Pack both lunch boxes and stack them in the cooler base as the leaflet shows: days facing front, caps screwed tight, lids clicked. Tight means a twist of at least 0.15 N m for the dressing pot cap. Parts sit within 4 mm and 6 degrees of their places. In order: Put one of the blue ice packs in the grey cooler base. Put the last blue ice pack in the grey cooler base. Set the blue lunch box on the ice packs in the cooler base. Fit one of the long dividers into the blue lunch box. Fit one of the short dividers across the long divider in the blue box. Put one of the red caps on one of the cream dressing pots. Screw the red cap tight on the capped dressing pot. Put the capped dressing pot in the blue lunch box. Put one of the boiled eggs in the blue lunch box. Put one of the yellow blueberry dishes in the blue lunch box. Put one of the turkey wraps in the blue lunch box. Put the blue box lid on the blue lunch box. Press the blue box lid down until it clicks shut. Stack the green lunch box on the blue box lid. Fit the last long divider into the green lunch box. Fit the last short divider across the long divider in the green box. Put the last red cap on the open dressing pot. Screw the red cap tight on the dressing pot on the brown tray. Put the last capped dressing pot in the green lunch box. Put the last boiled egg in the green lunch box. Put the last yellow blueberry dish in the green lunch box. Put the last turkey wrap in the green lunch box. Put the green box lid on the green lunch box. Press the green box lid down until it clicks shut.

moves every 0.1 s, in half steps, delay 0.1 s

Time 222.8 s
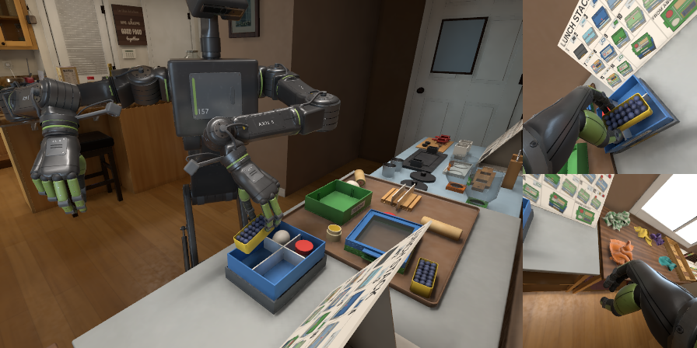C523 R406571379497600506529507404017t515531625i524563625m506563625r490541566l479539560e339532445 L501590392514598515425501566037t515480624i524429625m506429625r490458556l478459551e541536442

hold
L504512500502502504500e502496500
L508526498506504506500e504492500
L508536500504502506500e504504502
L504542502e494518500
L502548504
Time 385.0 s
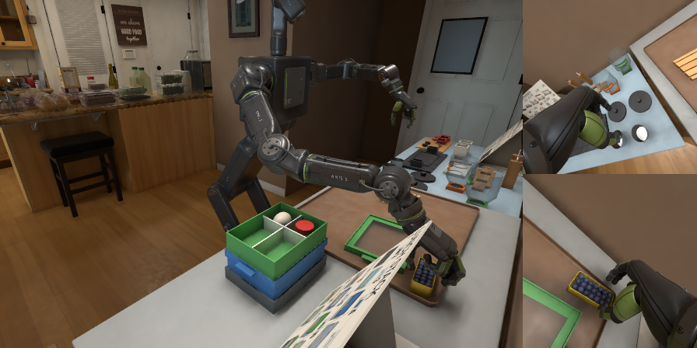C523 R593613374500600499581499442052t515515624i524582625m506583625r490540565l478539559e511563431 L653571557495600502417495556029t515484624i515423625m506456574r490460566l478461560e607522642

R498516500
R498506500
hold
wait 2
Rt500505500i500495500m500495500
hold
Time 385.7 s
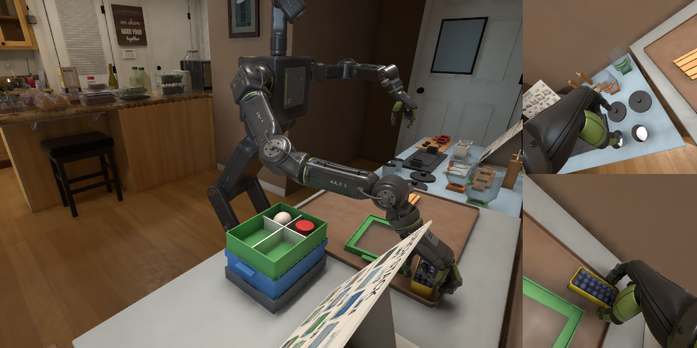C523 R593617373500600499581499441055t515512624i524582625m506583625r490540566l478539560e512564432 L653571557495600502417495556029t515484624i515423625m506456574r490460566l478461560e607522642

Rt500505500i500495500m500495500
Rt500504500i500495500m500495500
Rt500504500i500495500m500495500
Ri500495500m500495500
Rt500499500i500499500m501495500
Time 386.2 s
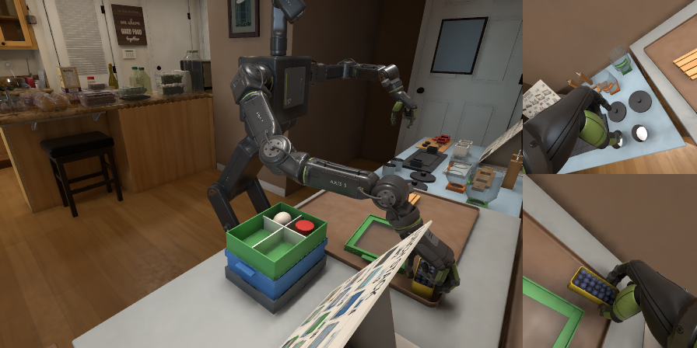C523 R593617373500600499581499441041t515518624i524574625m506575625r490540566l478539560e512564432 L653571557495600502417495556029t515484624i515423625m506456574r490460566l478461560e607522642

Rt500503500i500498500m500499500
Rt501513498i499495499m500496499r500500498l501500498
Rt501522495i499491498m500493497r500500497
R498492502t501522495i499490498m500491497r500500497l501501497
R498480502t501522495i499488498m500489497r500500497
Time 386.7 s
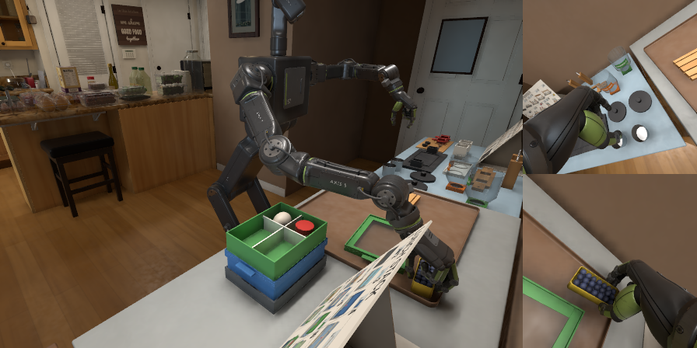C523 R593617373500600499581499441037t515520624i524572625m506573625r490540564l479539558e512564432 L653571557495600502417495556029t515484624i515423625m506456574r490460566l478461560e607522642

R492462502r500500497l501500498
R484442502t502521495i499488497r500500497l500500498
R466430505r500500497l500500498
R442424510498502502500
R422426512498504504500t502522495m499490497r500501497l500501498
